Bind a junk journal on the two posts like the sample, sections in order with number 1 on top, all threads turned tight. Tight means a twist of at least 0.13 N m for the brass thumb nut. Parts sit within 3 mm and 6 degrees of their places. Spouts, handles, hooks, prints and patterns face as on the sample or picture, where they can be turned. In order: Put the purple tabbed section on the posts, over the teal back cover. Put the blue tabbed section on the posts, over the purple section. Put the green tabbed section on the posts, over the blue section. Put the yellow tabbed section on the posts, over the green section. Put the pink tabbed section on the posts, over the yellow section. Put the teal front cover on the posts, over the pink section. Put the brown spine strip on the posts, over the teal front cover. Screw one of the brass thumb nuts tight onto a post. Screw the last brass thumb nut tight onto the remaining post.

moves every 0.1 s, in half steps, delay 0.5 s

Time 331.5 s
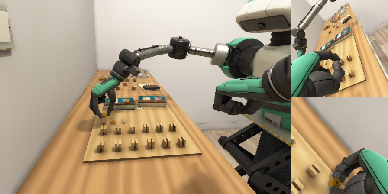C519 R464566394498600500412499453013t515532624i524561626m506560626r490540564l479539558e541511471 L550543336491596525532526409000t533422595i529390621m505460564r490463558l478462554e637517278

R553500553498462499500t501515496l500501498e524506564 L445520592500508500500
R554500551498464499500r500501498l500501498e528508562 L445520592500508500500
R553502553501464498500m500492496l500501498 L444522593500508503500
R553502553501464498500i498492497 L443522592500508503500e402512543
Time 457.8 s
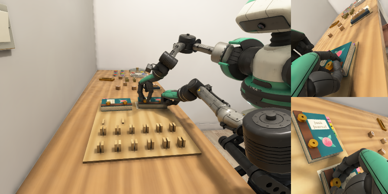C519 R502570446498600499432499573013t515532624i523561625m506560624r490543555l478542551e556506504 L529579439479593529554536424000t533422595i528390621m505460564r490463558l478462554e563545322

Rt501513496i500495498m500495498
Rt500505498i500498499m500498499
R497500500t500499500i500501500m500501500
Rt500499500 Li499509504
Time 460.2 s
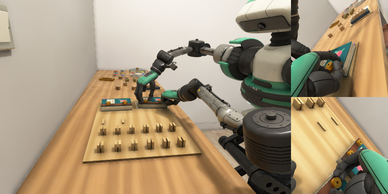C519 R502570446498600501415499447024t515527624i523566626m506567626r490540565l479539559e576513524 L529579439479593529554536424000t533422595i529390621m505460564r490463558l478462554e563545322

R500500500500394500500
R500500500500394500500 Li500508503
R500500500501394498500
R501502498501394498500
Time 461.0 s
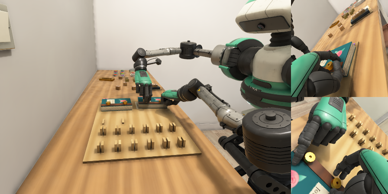C519 R502570446497600500539501408024t515527624i523566626m506567626r490540566l479539559e562515513 L529579439479593529554536424000t533422595i529390621m505460564r490463558l478462554e563545322

R500502500504420501500
R499500502503464500500
R499500504502492501500
hold
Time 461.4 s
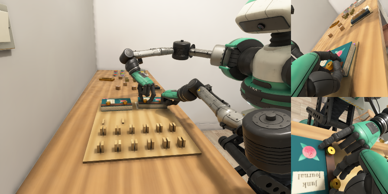C519 R502570446498600499593501463024t515527624i523566626m506567626r490540566l479539559e549515497 L529579439479593529554536424000t533422595i529390621m505460564r490463558l478462554e563545322

Ri500498500m500499500
Rt500504500i500494500m500494500
R499500502
Rt500500501i500498499m500498499
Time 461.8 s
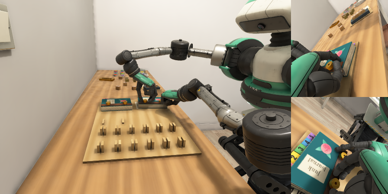C519 R502570446499600499600501507025t515527624i523566626m506567626r490540566l479539559e545514487 L529579439479593530554536424000t533422595i529390621m505460564r490463558l478462554e563545322

Rt500504499i500499499m500500499
R499500502500528500500t501510497i500496498m500497498r500500498l500501498
R497500500500570500500t502516495i499493498m500494498r500500497l501500497e516500532
R499500502498598499500t502515495m500495498r500500497l501500497
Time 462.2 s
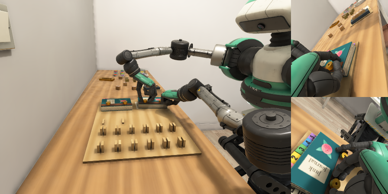C519 R502570446498600500600502508020t515528624i523563626m506564626r490540566l479539559e545514488 L529579439479593530554536424000t533422595i529390621m505460564r490463558l478462554e563545322

R502500501498606499500t502515496i499492498m500494498r500500497l501501498
R500500500497606500500t502514496r500500497l500500498e548502579
R499498502497606500500r500500497l500500498
R499500502497608500500r500500497l500500498
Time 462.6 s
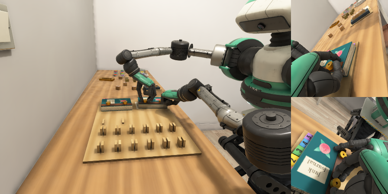C519 R502570446498600500600502500016t515530624i524560625m506562624r490540565l479539559e545514489 L529579439479593530554536424000t533422595i529390621m505460564r490463558l478462554e563545322

R499500502497608500500e570496573
R499498502499608502500i498492497r500501498l500501498
R499500502499608502500 Li499508502
R499500502497602500500
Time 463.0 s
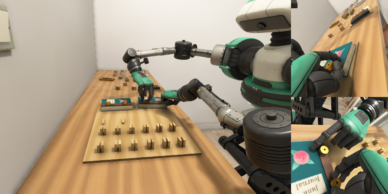C519 R502570446498600501566502425013t514532624i524560625m506561624r490540561l479539555e552515502 L529579439479593530554536424000t533422595i529390622m505460564r490463558l478462554e563544322

R499500502497592500500t503513496i498491497r499501499l500501499e545492530
R499500502499586502500
R499498502499584502500 Li499509503
R500500500499586502500r500501499
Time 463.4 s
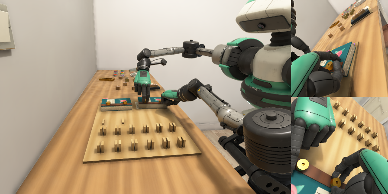C519 R502570446498600502492501400013t514532624i524560625m506561624r490540558l479540552e567514517 L529579439479593530554536424000t533422595i529390621m505460564r490463558l478462554e563545322

R499500502499590502500
R497500500500596500500
R497500500500602500500
R498498499499604502500
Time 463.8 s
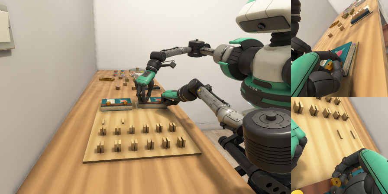C519 R502570446498600501431500428013t516532624i524560625m506560624r490541557l478541551e577513524 L529579439479593529554536424000t533422595i529390621m505460564r490463558l478462554e563545322

R498498499499606502500
R497500500498606499500e429476428
R497500500498606499500
R499500502500606500500e441490422
